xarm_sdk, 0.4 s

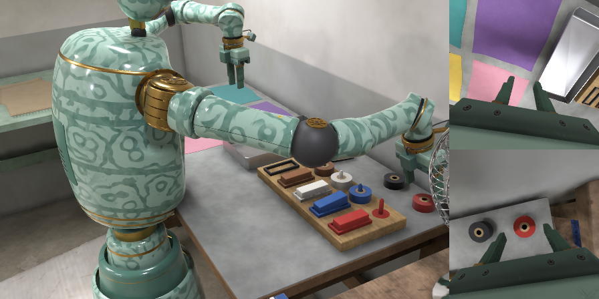R 630 -442 63, 25 -1 -97, 1 -100 1, 77. L 440 196 183, 0 0 -100, 13 -99 0, 41. Base. Camera -157 -1151 689, 33 83 -45, 91 -40 -8
right.set_servo_cartesian([629.6, -442.4, 63.0, 179.3, -14.5, 0.5])
right.set_gripper_position(596)
left.set_servo_cartesian([440.3, 195.6, 182.7, 179.9, -0.1, 7.5])
left.set_gripper_position(313)
base.move(0.0, 0.0, 0.0)

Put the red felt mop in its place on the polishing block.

right.set_servo_cartesian([633.6, -442.7, 35.5, 179.4, -14.5, 0.5])
right.set_gripper_position(573)
left.set_servo_cartesian([440.3, 195.7, 182.6, 179.9, -0.1, 7.5])
base.move(0.0, -0.1, 0.0)
